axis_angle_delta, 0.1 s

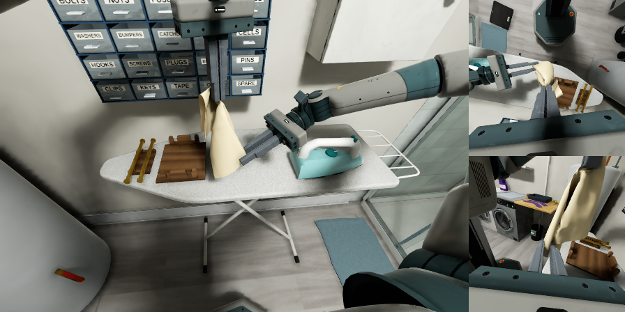R 474 -158 1055, -14 92 -37, 99 15 0, 14. L 516 -110 1229, 3 1 -100, -15 99 0, 2. Base. Camera 133 -27 1423, 68 -21 -71, -30 -95 0

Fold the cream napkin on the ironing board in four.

right position: -0.1 0.1 -0.1; gripper: 0.7
left position: 0.0 0.0 0.0; gripper: 0.3
base: 0.0 0.0 0.0
